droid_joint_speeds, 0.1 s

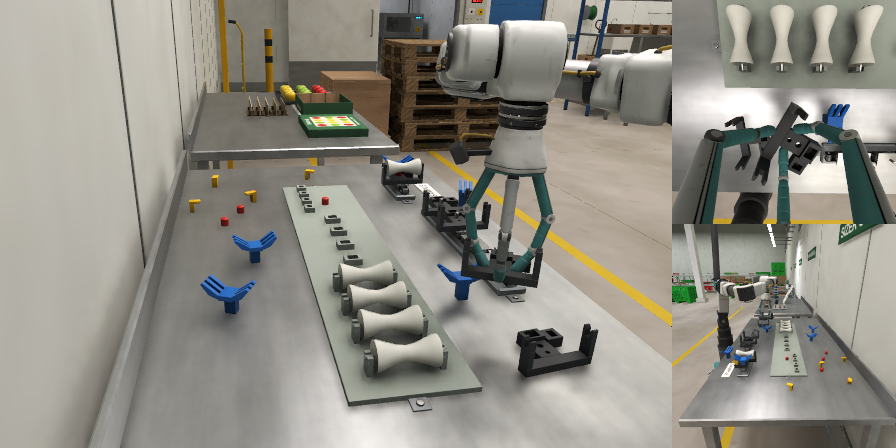R joints 87 83 -72 130 -85 98 11, 339 -303 101, 1 0 -100, -80 -60 -1, 32, tips 0 -21 199, 21 10 199, -20 10 199. Torso joints 295. Base. Camera 927 134 438, -53 -76 -37, -83 56 2

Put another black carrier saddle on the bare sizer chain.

[-0.07, 0.88, 0.00, 0.13, 0.06, -0.16, -1.33, 0.90, 0.000, 0.000, 0.000, 0.000, 0.000, 0.000, 0.000, 0.000, 0.000, 0.000, 0.000, 0.000, 0.00]
